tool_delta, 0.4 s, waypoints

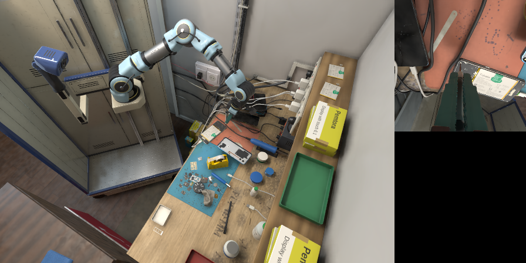R 138 896 701, -20 97 11, -51 0 -86, 7. Camera 970, -2 82 58, 100 3 0

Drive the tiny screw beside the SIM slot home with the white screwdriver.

R499504502513501563493
